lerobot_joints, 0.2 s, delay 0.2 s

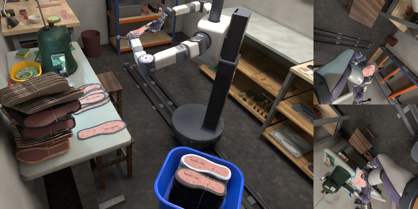R joints 92 59 -96 114 -94 31 -7, 585 -99 922, 50 87 1, 14 -6 -99, 0, tips 15 36 124, 21 51 126, 5 50 125, -12 48 121, -28 49 109. L joints 74 57 -78 108 -89 31 -18, 612 102 918, 49 -86 12, -16 5 99, 47, tips 15 -16 124, 21 -78 125, 4 -78 125, -12 -78 122, -27 -81 109. Torso joints 544. Base. Camera -267 1540 1706, 30 -70 -65, -89 -45 6
{"right_j1.pos": 91.8, "right_j2.pos": 58.7, "right_j3.pos": -96.4, "right_j4.pos": 114.3, "right_j5.pos": -94.2, "right_j6.pos": 30.9, "right_j7.pos": -6.8, "right_grip.pos": 0, "right_thumb_x.pos": 15.4, "right_thumb_y.pos": 36.3, "right_thumb_z.pos": 124.0, "right_index_x.pos": 20.9, "right_index_y.pos": 51.1, "right_index_z.pos": 125.6, "right_middle_x.pos": 4.5, "right_middle_y.pos": 49.8, "right_middle_z.pos": 124.8, "right_ring_x.pos": -12.4, "right_ring_y.pos": 47.8, "right_ring_z.pos": 121.3, "right_little_x.pos": -27.8, "right_little_y.pos": 48.5, "right_little_z.pos": 109.5, "left_j1.pos": 73.5, "left_j2.pos": 56.9, "left_j3.pos": -77.6, "left_j4.pos": 107.9, "left_j5.pos": -89.4, "left_j6.pos": 31.4, "left_j7.pos": -18.4, "left_grip.pos": 49, "left_thumb_x.pos": 15.4, "left_thumb_y.pos": -15.8, "left_thumb_z.pos": 124.2, "left_index_x.pos": 21.1, "left_index_y.pos": -77.6, "left_index_z.pos": 125.1, "left_middle_x.pos": 3.9, "left_middle_y.pos": -77.7, "left_middle_z.pos": 125.1, "left_ring_x.pos": -12.4, "left_ring_y.pos": -77.7, "left_ring_z.pos": 121.9, "left_little_x.pos": -27.3, "left_little_y.pos": -80.5, "left_little_z.pos": 109.0, "t1.pos": 544.1, "forward.pos": 0.0, "left.pos": 0.0, "turn_left.pos": 0.0}

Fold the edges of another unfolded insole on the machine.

{"right_j1.pos": 91.8, "right_j2.pos": 58.7, "right_j3.pos": -96.4, "right_j4.pos": 114.4, "right_j5.pos": -94.3, "right_j6.pos": 30.9, "right_j7.pos": -6.7, "right_grip.pos": 0, "right_thumb_x.pos": 16.3, "right_thumb_y.pos": 50.2, "right_thumb_z.pos": 119.5, "right_index_x.pos": 20.3, "right_index_y.pos": 42.2, "right_index_z.pos": 122.2, "right_middle_x.pos": 4.3, "right_middle_y.pos": 46.7, "right_middle_z.pos": 123.2, "right_ring_x.pos": -12.0, "right_ring_y.pos": 46.2, "right_ring_z.pos": 120.5, "right_little_x.pos": -27.7, "right_little_y.pos": 48.5, "right_little_z.pos": 109.5, "left_j1.pos": 72.9, "left_j2.pos": 58.6, "left_j3.pos": -77.3, "left_j4.pos": 108.9, "left_j5.pos": -88.0, "left_j6.pos": 31.3, "left_j7.pos": -19.9, "left_grip.pos": 49, "left_thumb_x.pos": 15.4, "left_thumb_y.pos": -15.4, "left_thumb_z.pos": 124.3, "left_index_x.pos": 21.1, "left_index_y.pos": -78.0, "left_index_z.pos": 125.0, "left_middle_x.pos": 4.0, "left_middle_y.pos": -77.1, "left_middle_z.pos": 125.5, "left_ring_x.pos": -12.7, "left_ring_y.pos": -77.5, "left_ring_z.pos": 121.6, "left_little_x.pos": -27.2, "left_little_y.pos": -80.7, "left_little_z.pos": 108.9, "t1.pos": 544.1, "forward.pos": -0.1, "left.pos": 0.1, "turn_left.pos": 0.0}
